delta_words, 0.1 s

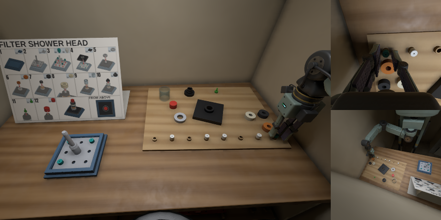R 383 423 337, 0 100 0, -100 0 3, 24. Base. Head -3 43. Camera 464, 0 69 73, 100 0 0

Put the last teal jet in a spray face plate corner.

R right 0 close 14
